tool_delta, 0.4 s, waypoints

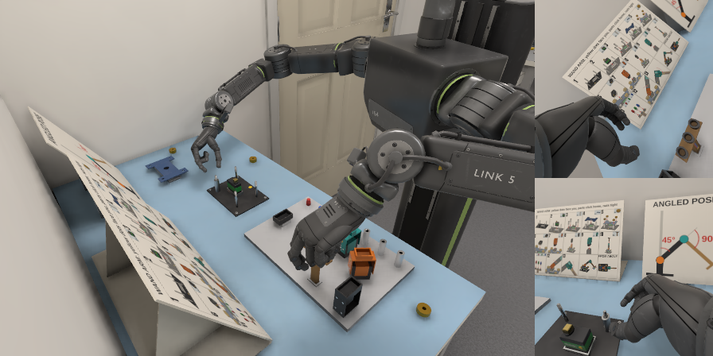R -178 497 772, 34 73 -60, -86 -2 -52, 17, tips 12 19 104, 13 60 105, 6 37 62, -8 34 55, -18 32 50. L 62 403 351, 0 100 0, 96 0 28, 33, tips 13 -16 104, 20 -62 105, 6 -62 106, -8 -34 55, -18 -33 50. Base. Camera 557, -2 57 82, 100 4 0

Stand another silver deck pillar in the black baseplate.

R577468521533484460499t500500500i500500500m500500500r500500499l500500500 L500500500t500500500i500500500r500500500l501500499 B500500500
